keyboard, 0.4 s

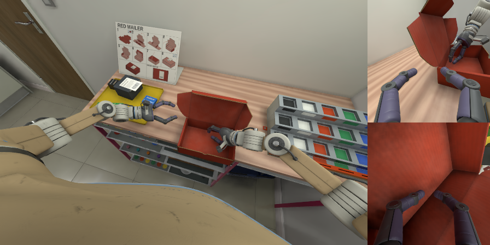R 140 625 326, -46 74 49, -51 -67 54, 19, tips 0 -17 145, 0 19 147. L -51 541 410, 97 18 19, 18 7 -98, 49, tips 0 33 146, 0 -33 146. Base. Head 17 57. Camera 1531, 0 84 54, 100 0 0

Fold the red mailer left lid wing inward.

R> f6 z5 thumb 0 -3 2 L> d2 f1 w7 k2 q2 l2
